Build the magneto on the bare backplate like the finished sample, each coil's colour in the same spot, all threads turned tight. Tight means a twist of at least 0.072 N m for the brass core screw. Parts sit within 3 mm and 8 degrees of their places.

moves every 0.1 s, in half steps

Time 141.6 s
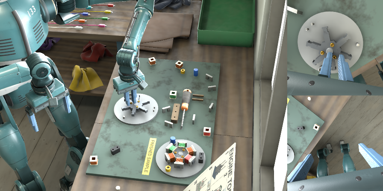C542 R416765513500600500424500435110e347711484 L474813584500600501416500446015e493731650

L501500502500384500500
L501500502500384500500e498504501
L500500500500384500500
L499500498500386500500
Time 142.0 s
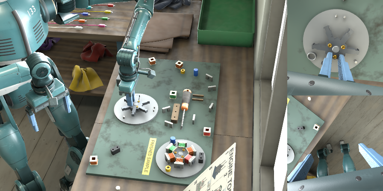C542 R416765513500600500424500435110e347711484 L474813584500600501483501402015e492732651

L500500500500384500500e498506501
L500500500500386500500
L500500500500396500500
L500502500500414500484
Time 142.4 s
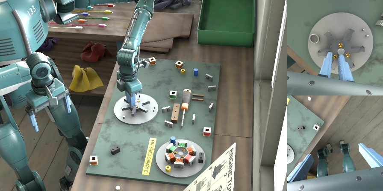C542 R416765513500600500424500435110e347711484 L474814584499600501556501417015e492734652

L500500500500448500500e500500500
hold
hold
L500500500500506500500
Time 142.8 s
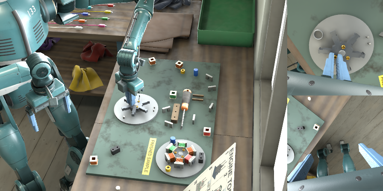C542 R416765513500600500424500435110e347711484 L474814584499600501568501427007e492734652

L500500500500534500500
L500500500500566500500
L500500500500592500500
L500500500500608500500e503488498
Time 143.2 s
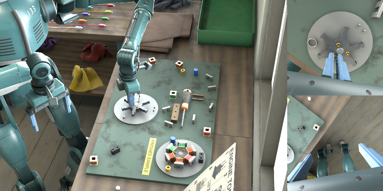C542 R416765513500600500424500435110e347711484 L474814584500600501524501403007e492734652

L500500500500614500500
L500500500500616500500
L500500500500616500500
L500500500500616500500
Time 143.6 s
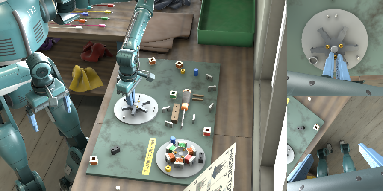C542 R416765513500600500424500435110e347711484 L474814584500600501444501417007e492732651

L500500500500614500500e501492494
L500500500501616502500
L500500500501616502500
L500500500500616500500
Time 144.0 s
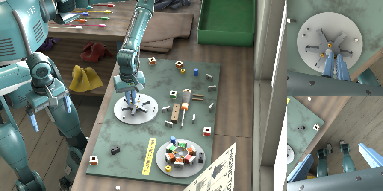C542 R416765513500600500424500435110e347711484 L474814584500600501401500485007e493731650

L500500500500614500500e502490496
L500500500500614500500
L500500500500614500500
L500500500500616500500
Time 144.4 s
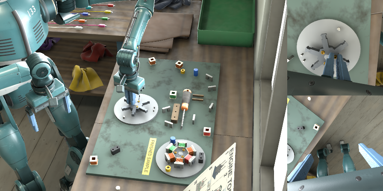C542 R416765513500600500424500435110e347711484 L474814584500600501422499562007e493730650

L500500500500616500500e501492494
L500500500500616500500
L500500500500616500500
L500500500500614500500e501490494
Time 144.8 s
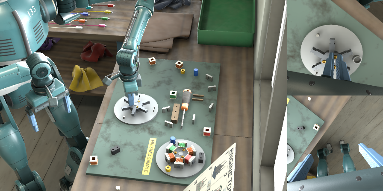C542 R416765513500600500424500435110e347711484 L474814584500600501493499600007e493728649

L500500500500614500500
L500500500500616500500
L500500500500616500500
L500500500500614500500
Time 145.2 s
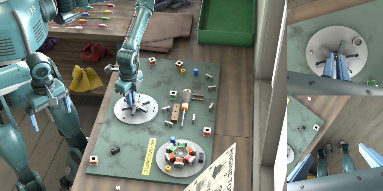C542 R416765513500600500424500435110e347711484 L474814584500600500569500573007e493727649

L500500500500616500500e502488492
L500498500500614500500
L500498500500604500500
L500500500500584500500
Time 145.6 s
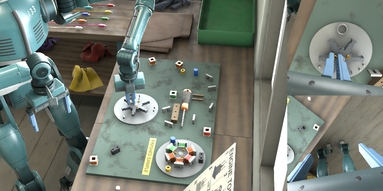C542 R416765513500600500424500435110e347711484 L474814584500600500600500504007e494725648

L500498500500552500500
hold
hold
hold
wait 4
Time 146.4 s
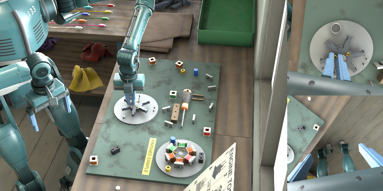C542 R416765513500600500424500435110e347711484 L474814584500600500599500489007e494725648

L500496500500500500510
L500496500500500500508
L500498500
hold
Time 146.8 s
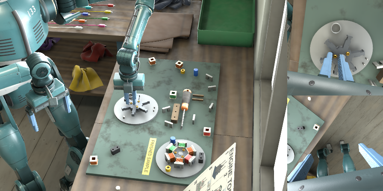C542 R416765513500600500424500435110e347711484 L474813584500600500599500489015e494725648

L500502500502482499500
L500500500502450499500
L500500500500418500500
L500500500500398500500e500502504
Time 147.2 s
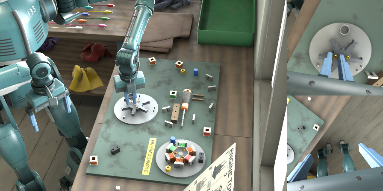C542 R416765513500600500424500435110e347711484 L474814584500600501595500530015e494726648

L500500500500388500500
L500500500500386500500
L501500502500384500500
L500500500500384500500e499506503
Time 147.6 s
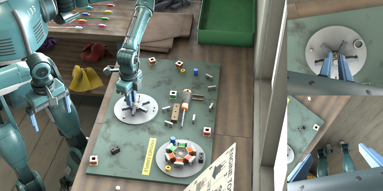C542 R416765513500600500424500435110e347711484 L474813584500600501543500590015e493727649

L500500500500386500500
L499500498500386500500
L500500500502384499500e500506500
L500500500502384499500
